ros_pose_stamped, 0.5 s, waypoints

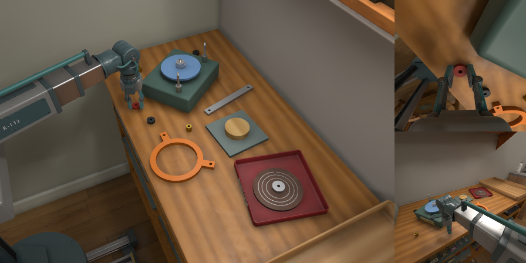R 612 172 19, 0 0 -100, 90 -44 0, 29. Base. Camera 419 -774 916, 28 60 -75, 90 -44 -1
pose: {position: {x: 0.6117, y: 0.1719, z: 0.0190}, orientation: {x: 0.848, y: 0.530, z: 0.000, w: 0.000}}
gripper: {position: 0.0290}
base: {forward: 0.0000, left: 0.0000, turn_left: 0.000}

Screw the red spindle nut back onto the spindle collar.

pose: {position: {x: 0.6116, y: 0.1719, z: 0.0320}, orientation: {x: 0.846, y: 0.534, z: 0.000, w: 0.000}}
gripper: {position: 0.0000}
base: {forward: -0.0001, left: 0.0000, turn_left: 0.000}
